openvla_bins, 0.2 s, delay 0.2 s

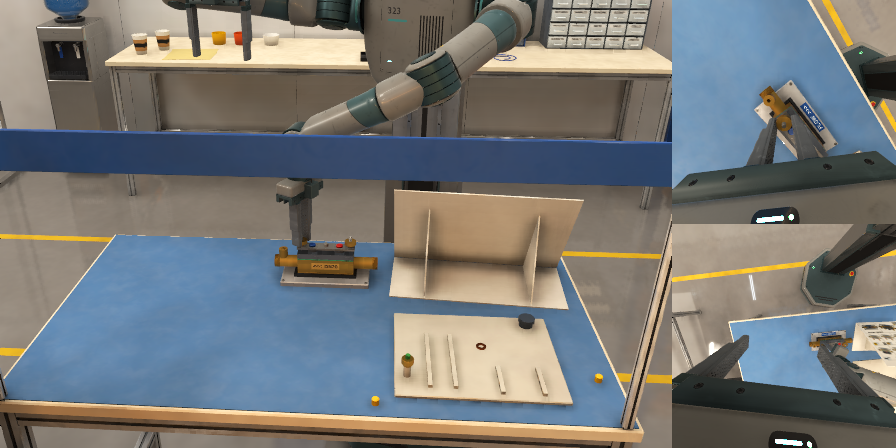R -284 -424 1660, 0 89 45, 95 14 -28, 128. L -86 35 1667, 0 89 45, 55 -37 74, 27. Base. Camera 889, 0 -89 -45

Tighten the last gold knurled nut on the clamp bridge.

128 128 128 128 128 128 255 128 128 128 127 207 167 43 128 128 128
